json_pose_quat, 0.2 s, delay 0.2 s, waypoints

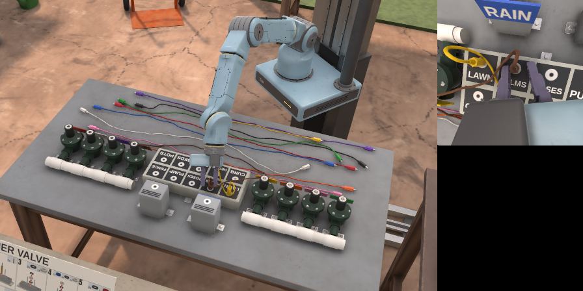R 691 399 71, 34 52 -78, 86 -50 4, 27. Base. Camera 1265 1303 1268, -39 -60 -69, -85 52 3
{"arm": {"position": [0.691, 0.399, 0.071], "rotation": [0.149, -0.814, -0.477, -0.296], "gripper": 0.027}, "base": [0.000, 0.000, 0.000]}

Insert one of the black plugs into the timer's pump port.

{"arm": {"position": [0.685, 0.391, 0.086], "rotation": [0.151, -0.814, -0.476, -0.297]}}
